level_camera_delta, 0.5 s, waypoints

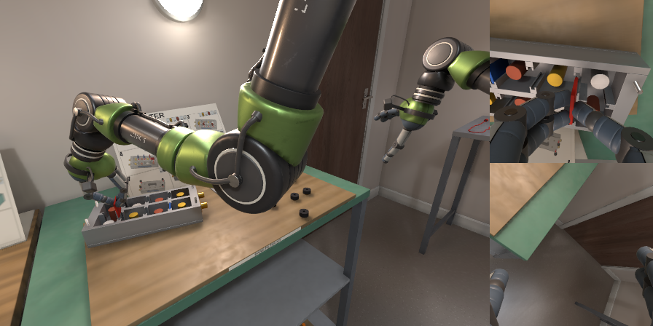R 403 218 673, -20 74 65, 20 -62 76, 126, tips 0 -75 146, 12 74 147, -12 74 147. L -342 290 505, 2 95 31, -96 11 -27, 0, tips 0 9 144, 12 -7 146, -12 -6 146. Base. Camera 404, -2 38 92, 100 6 0

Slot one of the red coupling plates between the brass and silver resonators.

R500500500i500500500m500500500 L502507497500500500500t500481490i500516492m500517491 B500500500
